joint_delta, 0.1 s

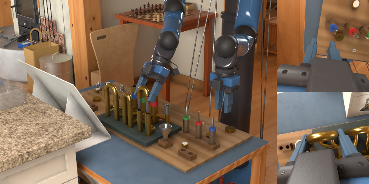R joints -41 38 49 -24 -63 48, 636 157 187, 56 0 -83, -1 -100 0, 66. L joints 25 16 90 0 -106 -25, 490 408 174, 0 0 -100, 0 -100 0, 28. Torso joints 750. Base. Camera 1668 1336 829, -60 -71 -37, -75 66 -3

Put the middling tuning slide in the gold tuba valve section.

R501508470496523507490 B500500500
